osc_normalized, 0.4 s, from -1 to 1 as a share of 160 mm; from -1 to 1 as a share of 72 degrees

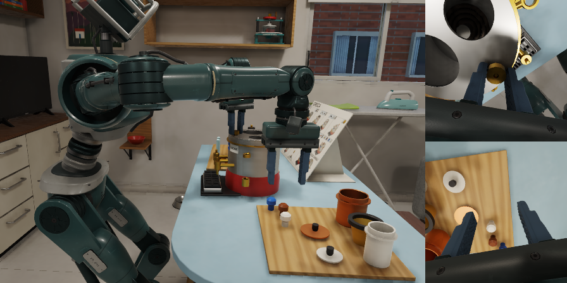R 489 -404 190, 0 -1 -100, -100 4 0, 57. L 441 -2 212, 0 0 -100, -88 -48 0, 25. Base. Camera 266 -1037 428, 9 97 -24, 100 -9 2

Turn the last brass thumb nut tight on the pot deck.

[0.000, 0.000, 0.000, 0.000, 0.000, 0.000, -0.04, 0.000, 0.000, 0.002, -0.001, 0.003, 0.543, 0.28, 0.000, 0.000, 0.000]
